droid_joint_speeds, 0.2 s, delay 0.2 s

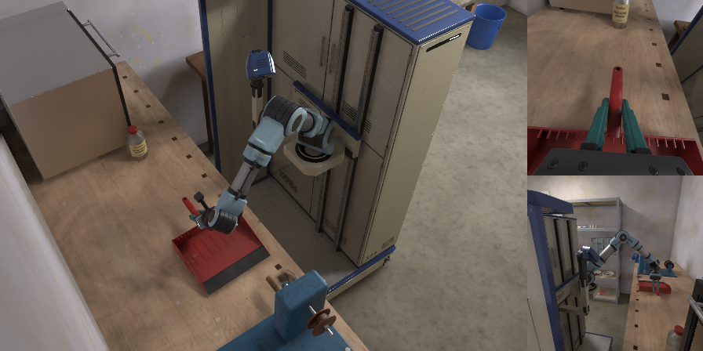R joints 63 38 -8 95 137 -71 131, 192 -665 54, -74 -3 -67, -5 100 1, 22. Torso joints 600. Camera 1194 -1073 1458, -55 37 -75, 56 83 0

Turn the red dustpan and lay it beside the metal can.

[0.04, -0.24, 0.02, 0.31, -0.41, 0.50, -0.29, 0.99, 0.000]
